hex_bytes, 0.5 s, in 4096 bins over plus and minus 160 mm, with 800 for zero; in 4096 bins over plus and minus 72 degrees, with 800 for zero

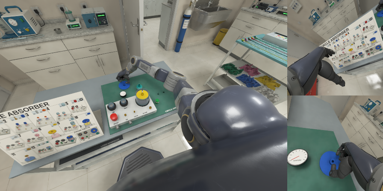R -166 590 559, -4 99 -13, -95 0 30, 20, tips 17 22 107, 17 72 107, 6 44 74, -10 40 66, -21 39 60. L -463 321 -12, 0 100 0, 50 0 -86, 96, tips 15 12 123, 21 -106 124, 4 -106 125, -13 -107 122, -28 -104 102. Base. Head -30 54. Camera 630, 0 81 59, 100 0 0

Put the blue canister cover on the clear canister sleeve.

7F17FD854800800800CA1800800800800800800800800800800800800800800800800800800800800800000800800800800800800800800800800800800800800800800800800800800
